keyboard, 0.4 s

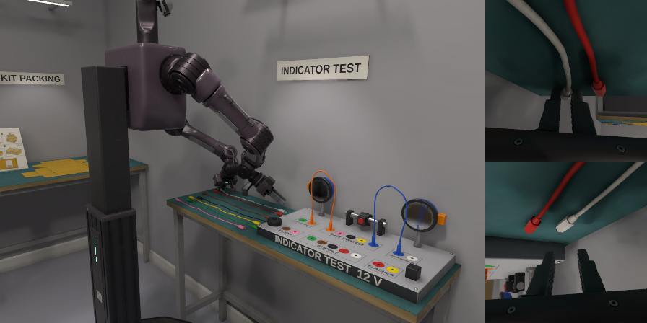R 177 463 1389, 77 62 -18, 22 0 97, 27. L -108 497 1699, -28 65 71, -93 0 -37, 12. Base. Camera 1316, 0 21 98, 100 -1 0

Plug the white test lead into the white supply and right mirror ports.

R> f8 w2 e10 L> d4 r17 s4 k13 e4 l5 x12
